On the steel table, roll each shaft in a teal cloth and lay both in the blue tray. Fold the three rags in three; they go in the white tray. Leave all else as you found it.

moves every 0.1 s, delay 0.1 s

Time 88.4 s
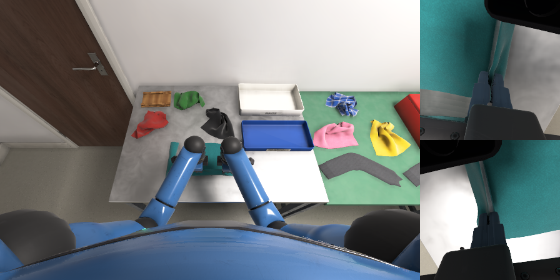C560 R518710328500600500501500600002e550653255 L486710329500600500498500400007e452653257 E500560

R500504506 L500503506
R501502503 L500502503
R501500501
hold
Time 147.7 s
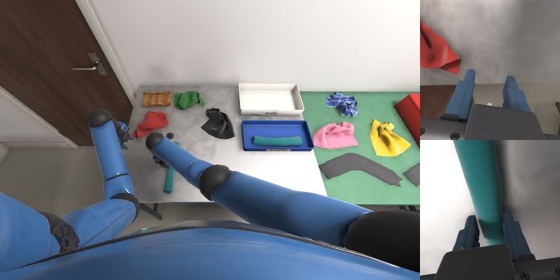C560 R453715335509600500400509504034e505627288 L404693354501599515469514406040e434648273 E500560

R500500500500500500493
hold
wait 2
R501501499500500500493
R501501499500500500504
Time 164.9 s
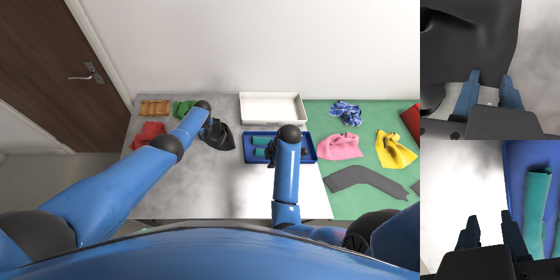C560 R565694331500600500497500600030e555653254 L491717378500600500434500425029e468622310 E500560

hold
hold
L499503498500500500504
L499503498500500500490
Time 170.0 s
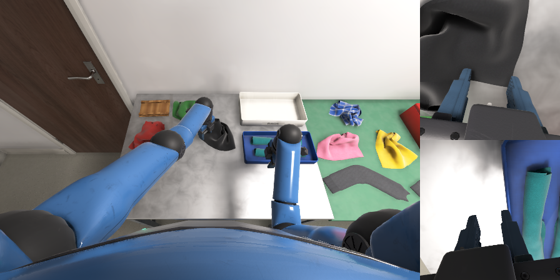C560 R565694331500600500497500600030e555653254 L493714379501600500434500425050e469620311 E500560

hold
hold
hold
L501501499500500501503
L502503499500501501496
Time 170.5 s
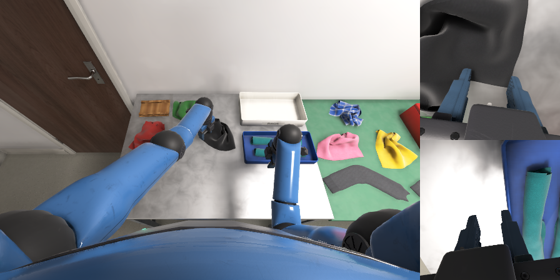C560 R565694331500600500497500600030e555653254 L493714379501600500434500425050e469620311 E500560

L503504499
L502503499e506482512
L501503498e504485509
L500502498e502493506
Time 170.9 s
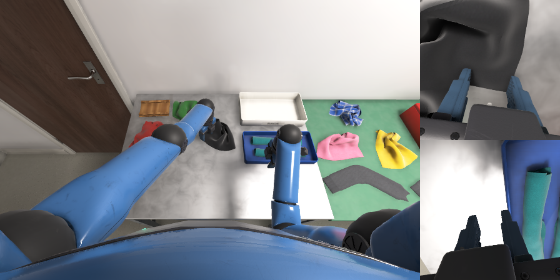C560 R565694331500600500497500600030e555653254 L494716379500600500434500425051e471615315 E500560

hold
hold
hold
hold
L500500500500500500493e499507496
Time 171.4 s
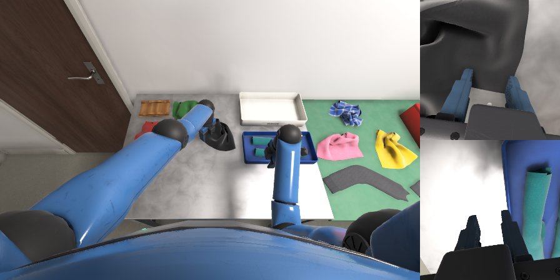C560 R565694331500600500497500600030e555653254 L494717378500600500434500425046e472613316 E500560

L500499500500500500490e498512493
Le500503498
hold
L501499500500500500493
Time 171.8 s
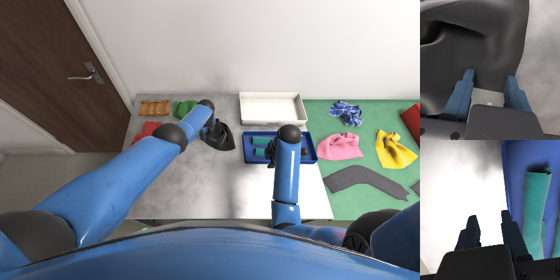C560 R565694331500600500497500600030e555653254 L494717378500600500434500425036e471615315 E500560

L501499500500500500490e500502499
Le500502499
L500500499500500500494
hold
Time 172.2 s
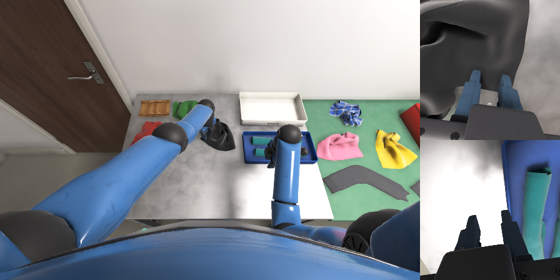C560 R565694331500600500497500600030e555653254 L494717378500600500434500425026e471615315 E500560

hold
L500499500
hold
hold
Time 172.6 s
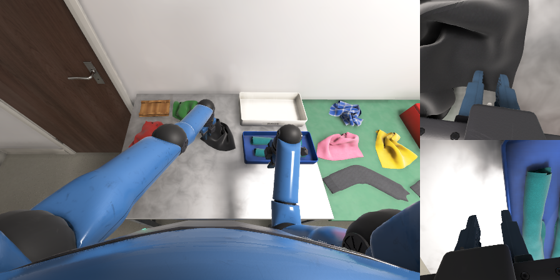C560 R565694331500600500497500600030e555653254 L494717378500600500434500425020e471616314 E500560

hold
R500501501504500500500 L500498500500500500490
R499503502508500500500 L499497500500500500504
R499504502511500500500 L499497499
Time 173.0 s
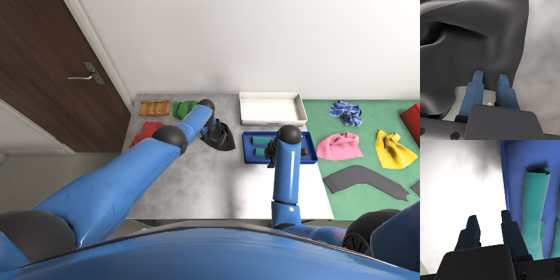C561 R565694331500600502497498600030e555653252 L494716378500600500434500425020e471617313 E500560

R499504503513500500500 L499497498500499500518
R500503503514500500500 L499496499
R500503503514500500500 L498496498500500500516
R499503503512500501500
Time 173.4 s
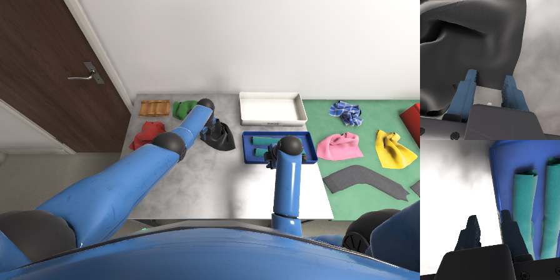C560 R565696333500598521497479598030e553654243 L494715378500600500434500425037e470621310 E500560

R499502503509500500500 L499498499
R500501502505500500500
hold
R500500500
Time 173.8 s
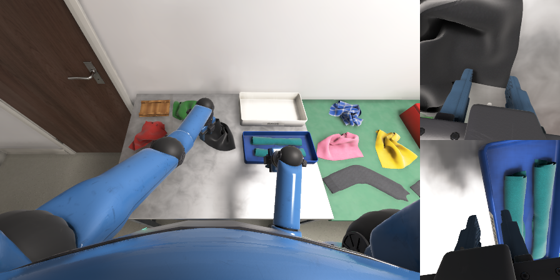C560 R565697334499594534497466594030e552653236 L494714378500600500434500425047e469624308 E500560

hold
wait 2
L500499500
R500499500e500505501 Le499506498
Re500509501 Le498514496
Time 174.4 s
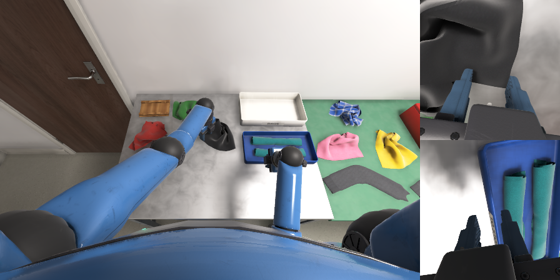C560 R565697334499594534497466594030e552653236 L494713378500600500434500425047e469624308 E500560

Re500513502 Le497520494
Re501515503 L500499500e497522493
Re501518504 Le497524494
Re501520505 Le498525495
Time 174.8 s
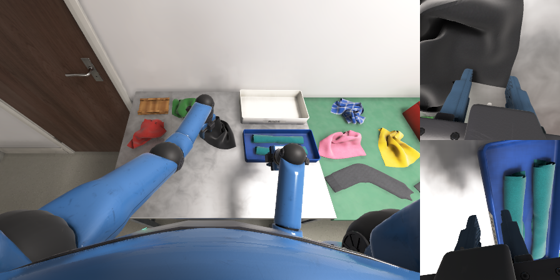C560 R565691334499594534497466594030e552652236 L494708378500600500434500425047e468626305 E500560

Re501520506 Le498524496
Re501520506 Le499522497
Re501519506 Le499520498
Re501517506 L500500500e499517499
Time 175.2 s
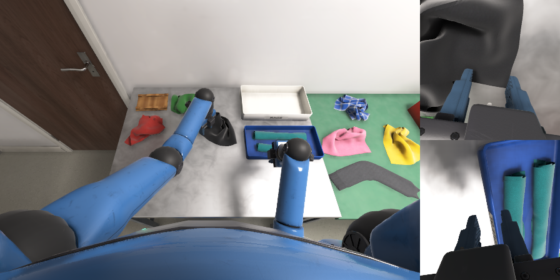C560 R565684334499594534497466594030e553653239 L494700378500600500434500425047e467629303 E500560

Re501514505 Le500514500
R500501499e501510504 Le500510500
Re500506502 L500501500
hold
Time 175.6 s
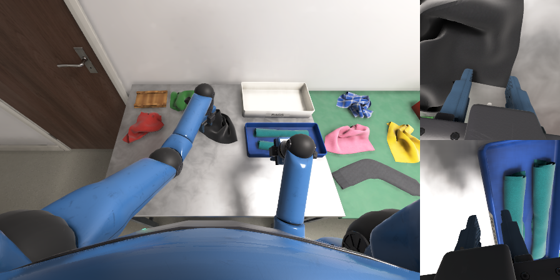C560 R565677334499594534497466594030e553653241 L494694378500600500434500425047e467630302 E500560

hold
hold
L500502500
L501504501
L501505502
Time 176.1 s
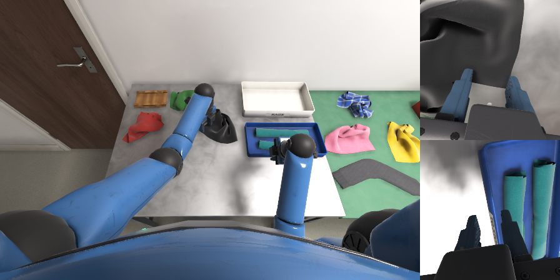C560 R565677334499594534497466594030e553654241 L494694378500600500434500425047e467630303 E500560

L501506502
L501505501
L500504499
L500503499500500499500
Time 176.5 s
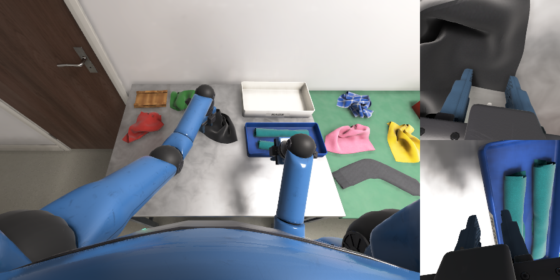C560 R565677334499594534497466594030e553654241 L494697378500600500434500425047e467629304 E500560

L500503500
hold
L500502500499500500497
L500502499499500500490
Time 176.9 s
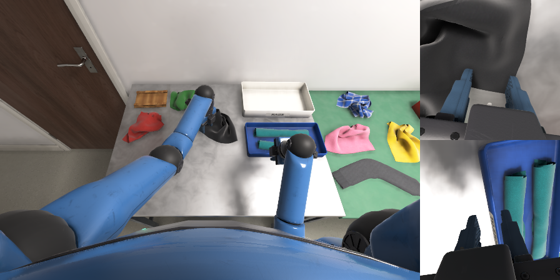C560 R565677334499594534497466594030e553654241 L494697379500600500434500425047e467628304 E500560

L500502499500500500490
L500502499500500500490
L499502499500500500509
hold
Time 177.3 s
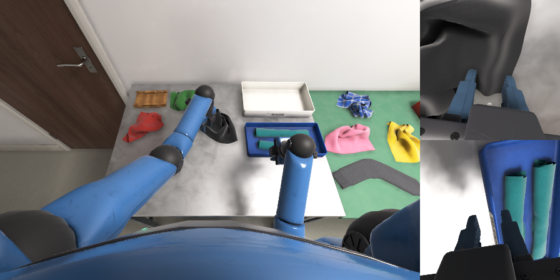C560 R565677334499594534497466594030e553654241 L494697379500600500434500425037e467628304 E500560

hold
hold
L500502500500500500493
L501502500500500500490
L501502500
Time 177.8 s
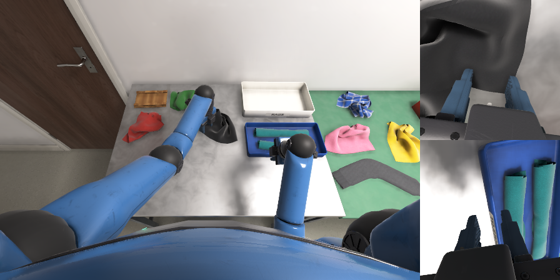C560 R565677334499594534497466594030e553654241 L494697379500600500434500425046e467628304 E500560

L501502501
L501502501499500500490
L501502501499500500490
L501502500500500500500
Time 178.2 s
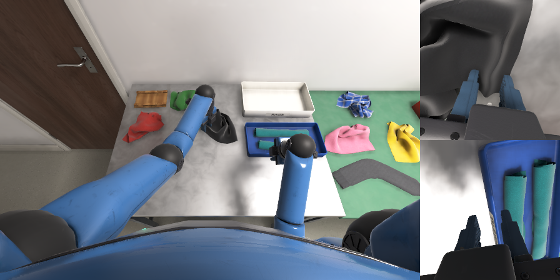C560 R565677334499594534497466594030e553654241 L495697379500600500434500425031e468627305 E500560

L501502500500500500493
L501502501
L501502501500500500495
hold
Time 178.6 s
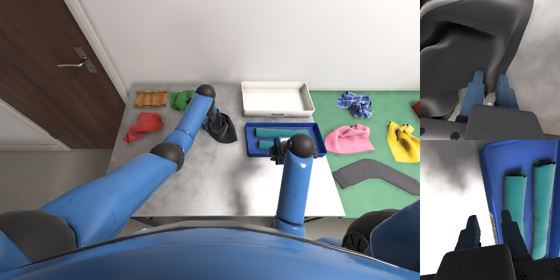C560 R565677334499594534497466594030e553654241 L495697380500600500434500425019e468627306 E500560

L501502500500500500496
L501502501
L501502501500500500497
hold
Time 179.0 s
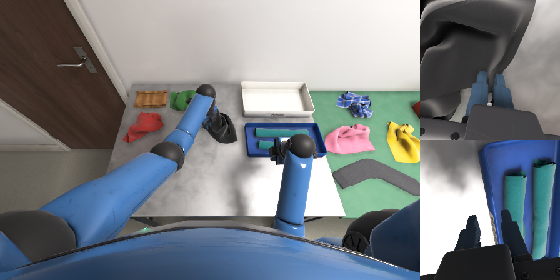C560 R565677334499594534497466594030e553654241 L495697380500600500434500425010e468626306 E500560

L501502500499500500495
L501502501
L501502501500500500500
hold
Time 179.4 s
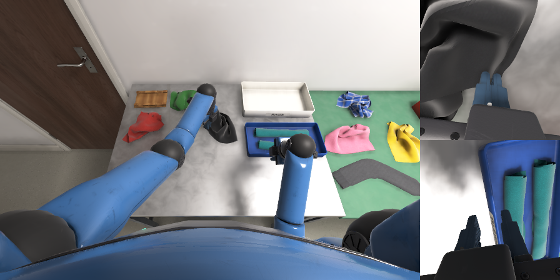C560 R565677334499594534497466594030e553654241 L496697381500600499434500425003e469625307 E500560

hold
hold
L498493498500498500500
L496484496500496500500
L494477496500494500500
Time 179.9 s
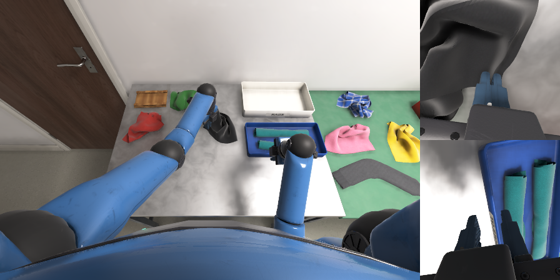C560 R565677334499594534497466594030e553654241 L496696380500600500435500424003e468626306 E500560

L493474495499493500500
L492474494499493500500
L491476493500492500500
L490478493502491500500
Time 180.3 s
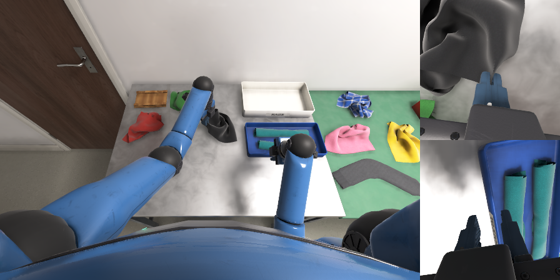C560 R565677334499594534497466594030e553654241 L493685378500600500443500418003e466630303 E500560

L487479494503491500500
L485480494505490500500
L483482493507488500500
L481484493508488500500
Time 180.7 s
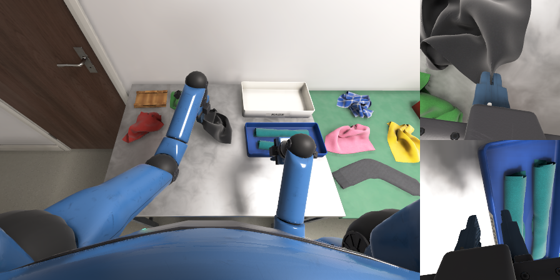C560 R565677334499594534497466594030e553654241 L487675375501600505455505411003e463634298 E500560

L480485493507489499500
L479487493506490499500
L478490494506490499500
L476492494505490498500
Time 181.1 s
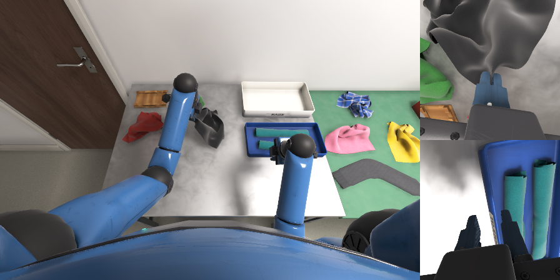C560 R565677334499594534497466594030e553654241 L478669372500599517471516405003e459640291 E500560

L474492493505490498500
L476494494504491499500
L480495495503494499500
L489497497502497499500
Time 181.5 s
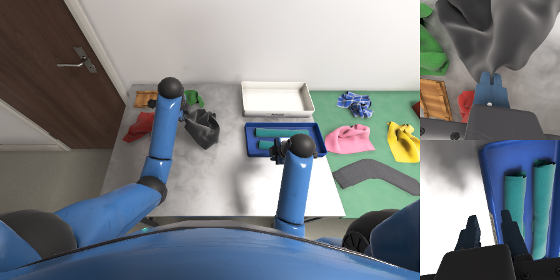C560 R565677334499594534497466594030e553654241 L467665369499597524486524404003e454644285 E500560

hold
hold
hold
hold
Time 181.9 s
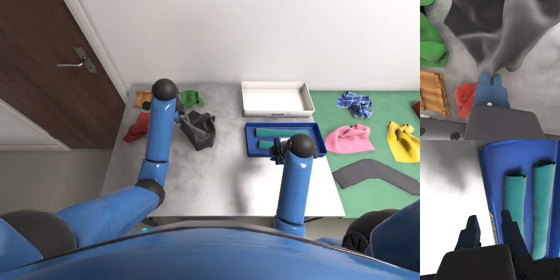C560 R565677334499594534497466594030e553654241 L464665369499597526489525404003e453645284 E500560

hold
hold
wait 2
L504492498504499498500
L508483495508498496500
